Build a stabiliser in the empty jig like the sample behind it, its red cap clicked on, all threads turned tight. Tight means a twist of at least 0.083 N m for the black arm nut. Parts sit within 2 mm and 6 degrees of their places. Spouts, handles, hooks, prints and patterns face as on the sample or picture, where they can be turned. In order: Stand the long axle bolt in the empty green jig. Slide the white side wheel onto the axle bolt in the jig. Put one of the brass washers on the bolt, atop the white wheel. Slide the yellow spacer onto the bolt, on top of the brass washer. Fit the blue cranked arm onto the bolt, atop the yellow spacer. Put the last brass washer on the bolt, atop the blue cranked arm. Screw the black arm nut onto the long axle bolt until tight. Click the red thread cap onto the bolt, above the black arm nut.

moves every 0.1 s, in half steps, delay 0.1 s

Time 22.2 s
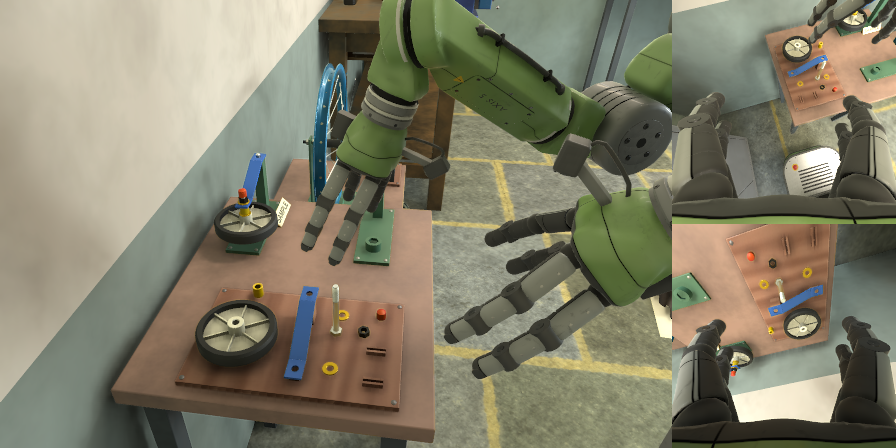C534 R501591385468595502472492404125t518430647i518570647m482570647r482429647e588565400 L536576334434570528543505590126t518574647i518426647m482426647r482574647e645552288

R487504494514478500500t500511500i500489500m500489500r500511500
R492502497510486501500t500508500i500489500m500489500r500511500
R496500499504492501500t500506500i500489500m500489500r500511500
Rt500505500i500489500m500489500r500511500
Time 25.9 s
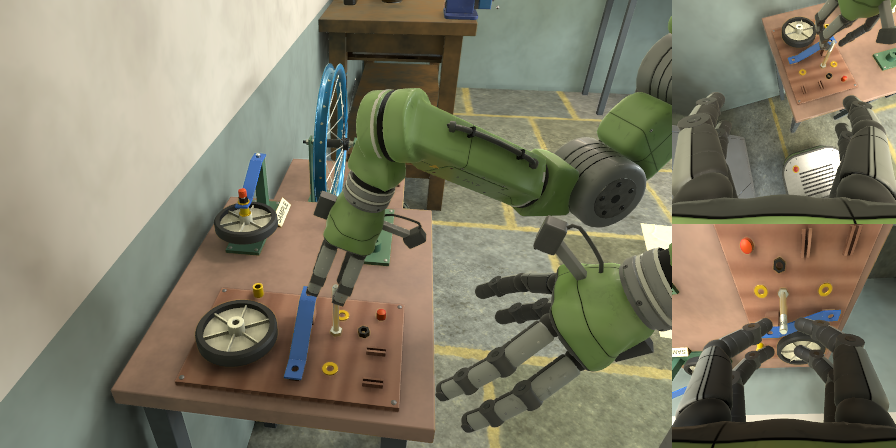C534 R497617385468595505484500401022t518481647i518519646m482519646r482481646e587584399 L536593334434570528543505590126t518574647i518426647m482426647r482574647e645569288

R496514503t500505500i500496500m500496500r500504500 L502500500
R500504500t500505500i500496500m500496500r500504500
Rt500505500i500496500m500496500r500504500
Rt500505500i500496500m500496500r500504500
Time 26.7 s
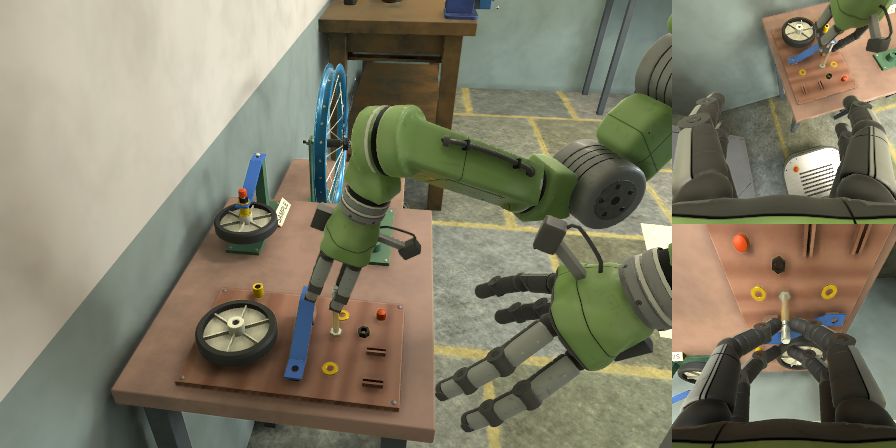C534 R496620385468595505484500401007t518491647i518514647m482510646r482490646e587585399 L536593334434570528543505590126t518574647i518426647m482426647r482574647e646569288

Rm500495500r500505500
Rt500504498i500496498m500496498r500504498
Rt500510496i500487495m500488494r500512494
Rt500505500i500496501m500497500r500503500
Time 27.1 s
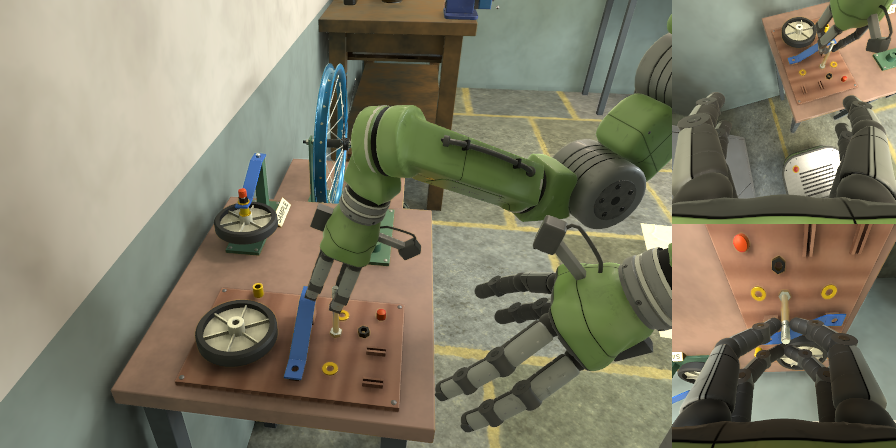C534 R496620385468595505484500401006t518491646i518513646m482507646r482493646e587585399 L536593334434570528543505590126t518574647i518426647m482426647r482574647e646569288

Rt500504498i500494498m500493497r500507497
Rt500509495i500485494m500485493r500515493
R500498502500502500500t500515492i500477488m500477487r500523487
R501482504500504500500i500479489
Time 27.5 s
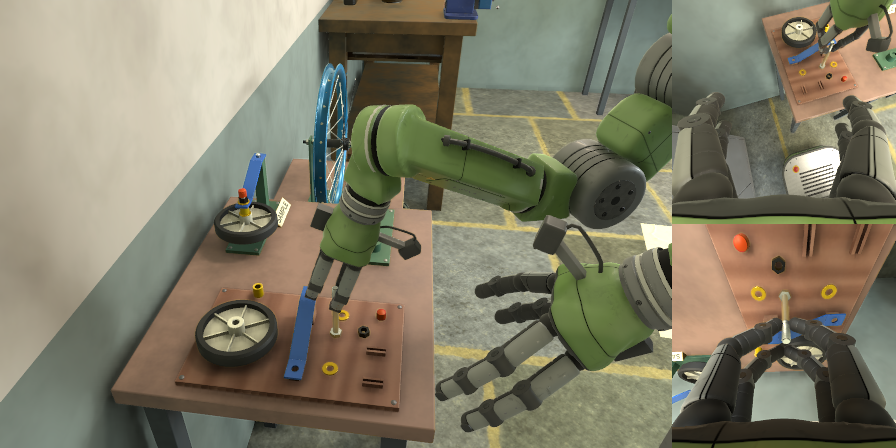C534 R496620385468595505484500401004t518492646i518512646m482505646r482494646e587585399 L536593334434570528543505590126t518574647i518426647m482426647r482574647e646569288

R503466508500508502500
R509462521500512502500
R515466536500514500500
R520476558500516498500
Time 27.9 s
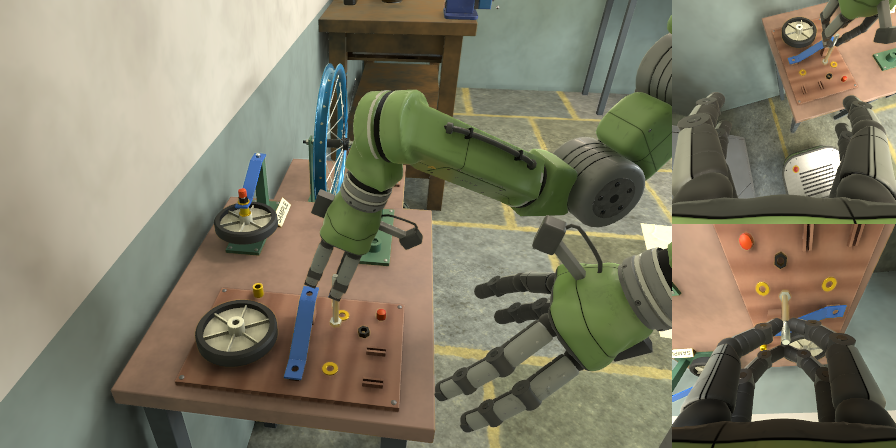C534 R497614388468594507477500403003t518493646i518511646m482505646r482495646e587584400 L536593334434570528543505590126t518574647i518426647m482426647r482574647e646569288

R523486578500518500500
R529492591500522500500
R529490597502524500500
R532490599502526500500
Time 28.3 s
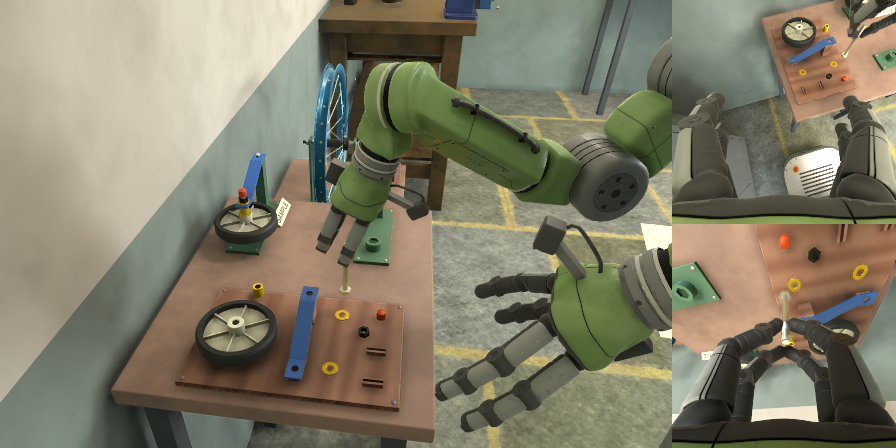C534 R502611404469595511464499407003t518493646i518511646m482505646r482495646e591584404 L536593334434570528543505590126t518574647i518426647m482426647r482574647e646569288

R532492599500526500500
R529492593500524500500
R526494583502522500500
R521498566502516500500
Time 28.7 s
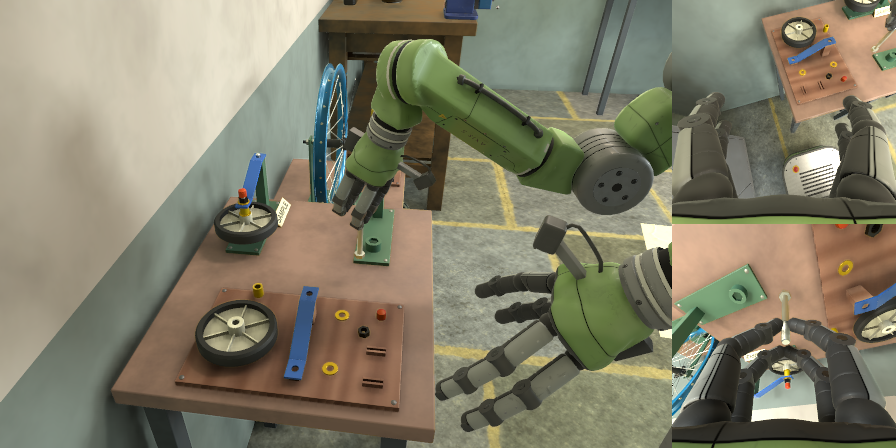C534 R508609424472595516448499415003t518493646i518511646m482505646r482495646e595584408 L536593334434570528543505590126t518574647i518426647m482426647r482574647e646569288

R515506548502512500500
R510516527
R504522514
R503518506
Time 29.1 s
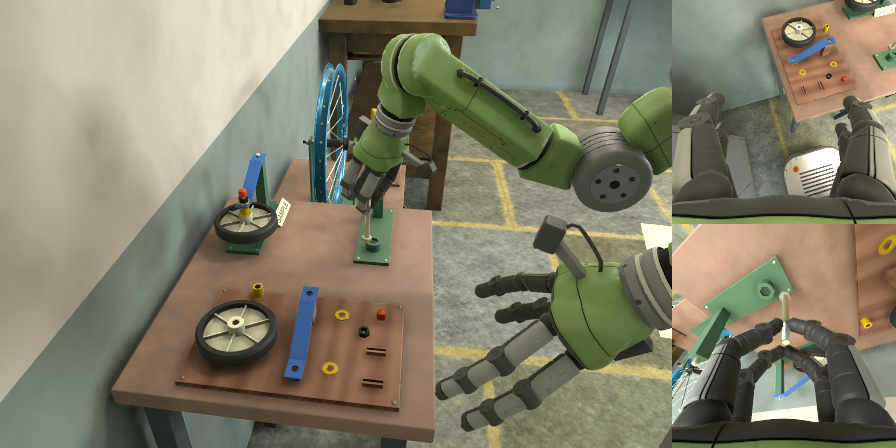C534 R511612433473594519442500419003t518493646i518511646m482505646r482495646e596585409 L536593335434570528543505590126t518574647i518426647m482426647r482574647e646569288

R502508502
R502502500
hold
hold
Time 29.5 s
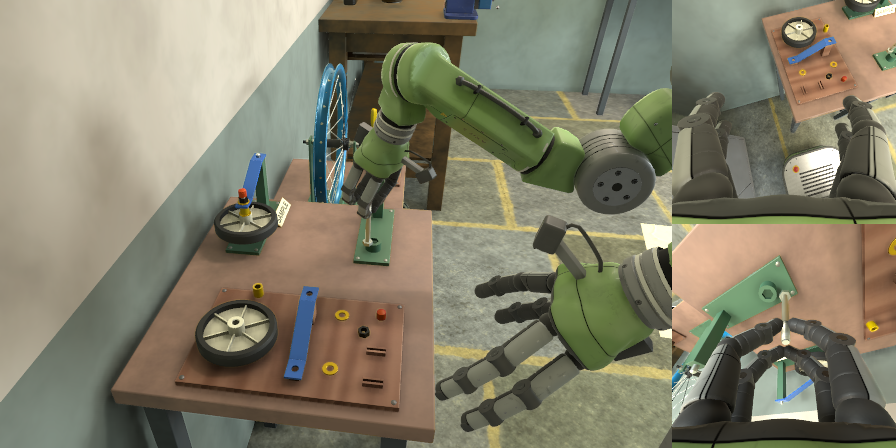C534 R511614434473594519442500419003t518493646i518511646m482505646r482495646e597585409 L536593334434570528543505590126t518574647i518426647m482426647r482574647e646569288

hold
hold
R508502513500496500500
R516504526500492500500e511512505 Le500498500
R518504530502492502500
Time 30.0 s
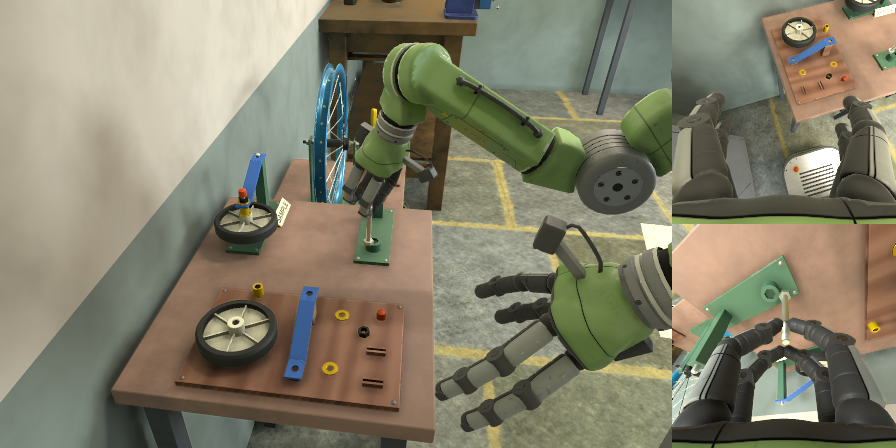C534 R512614437473594518444500417003t518493646i518511646m482505646r482495646e598586409 L536593334435570528543505590126t518574647i518426647m482426647r482574647e646568288

R515502524502492502500
R510502515
hold
R500502500
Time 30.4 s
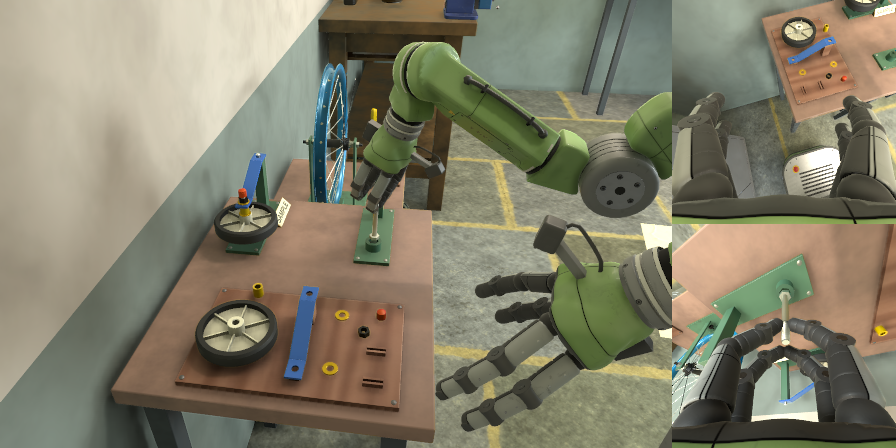C534 R514615440471594518447500415003t518493646i518511646m482505646r482495646e600587410 L536593335434570528543505590126t518574647i518426647m482426647r482574647e646568288

R500506500
R502508500
R502508500
R502508500
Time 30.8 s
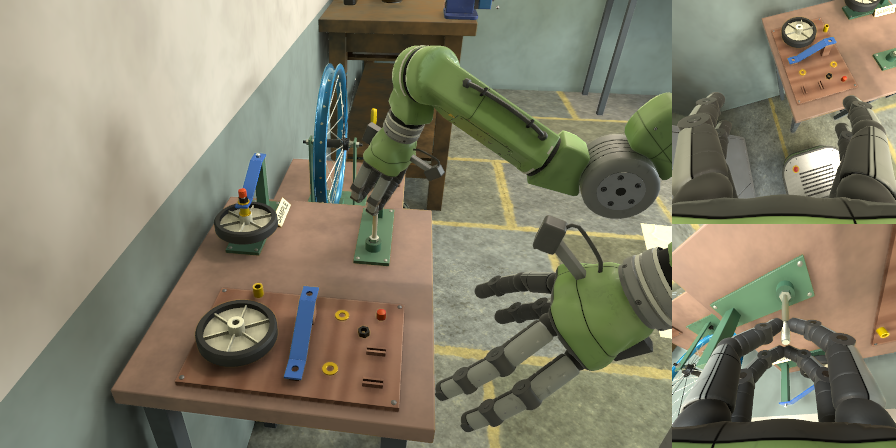C534 R514616440471594518447500415003t518493646i518511646m482505646r482495646e600588410 L536593334434570528543505590126t518574647i518426647m482426647r482574647e646568288

R500508500
hold
hold
hold
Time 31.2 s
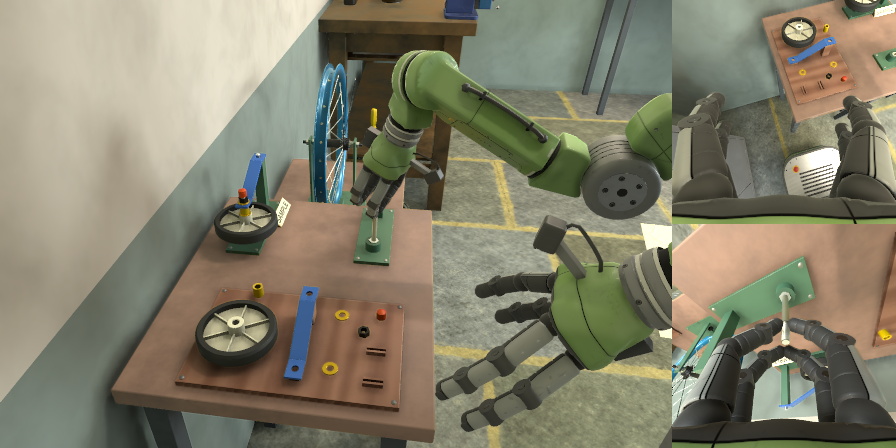C534 R514618440471594518447500415003t518493646i518511646m482505646r482495646e601588409 L536593334434570528543505590126t518574647i518426647m482426647r482574647e646568288

hold
R502498500
hold
R502498498
hold
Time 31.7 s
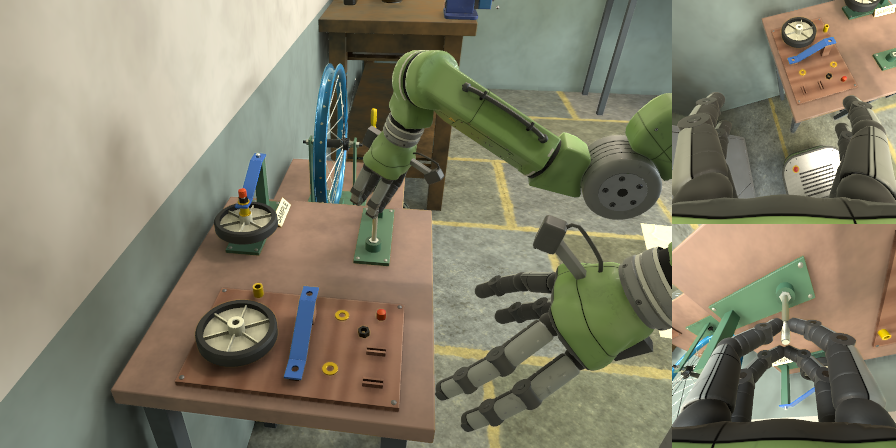C534 R514617440471594518447500415003t518493646i518511646m482505646r482495646e601588409 L536593334434570528543505590126t518574647i518426647m482426647r482574647e646568288

hold
hold
Rt500507497i500489496m500488495r500512495
Rt500499500i500499500m500499500r500501500
Ri500501500m500501500r500499500
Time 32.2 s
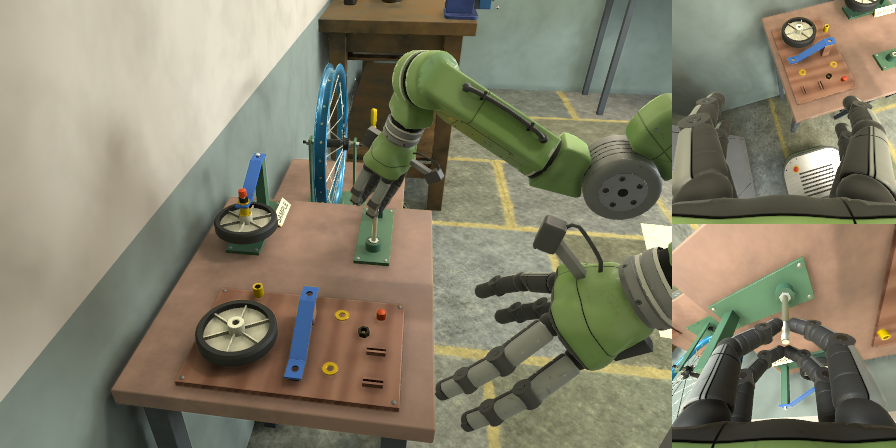C534 R514617440471594518447500415004t518492646i518512646m482506647r482494647e601588409 L536593334434570528543505590126t518574647i518426647m482426647r482574647e646568288

Rt500499500i500502500m500501500r500499500
Rt500499499i500502499m500502499r500498499
Rt500498499i500502499m500502499r500498499
Rt500492500i500508500m500511500r500490500
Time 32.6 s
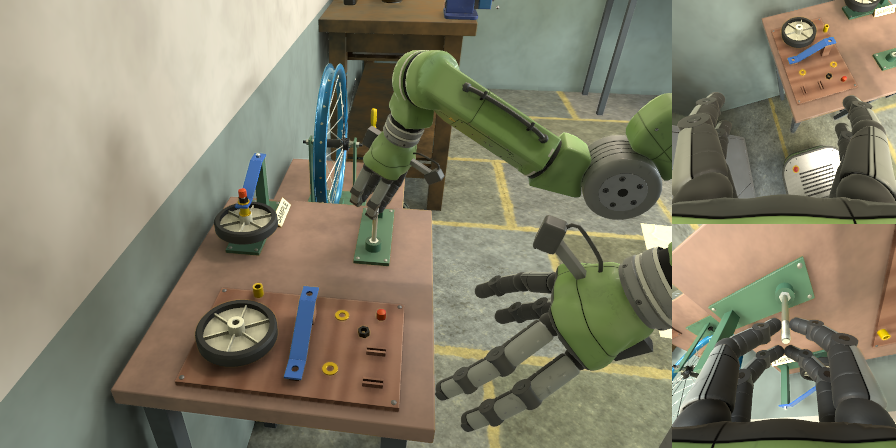C534 R514617440471594518447500415009t518490646i518514646m482508646r482492646e601588409 L536593334434570528543505590126t518574647i518426647m482426647r482574647e646568288

Rt500486501i500514501m500516501r500484501
Rt500482501i500518501m500520501r500480501
Rt500482500i500520500m500520500r500480500
Rt500485500i500516500m500517500r500483500
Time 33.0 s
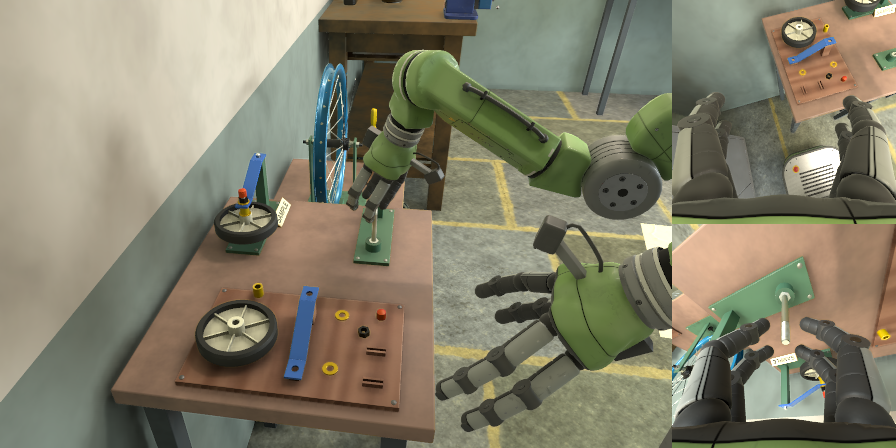C534 R514617440471594518447500415044t518471647i518531647m482527647r482473647e601588409 L536593334434570528543505590126t518574647i518426647m482426647r482574647e646568288

Ri500509500
Ri500502500
Ri500498500
Ri500498500
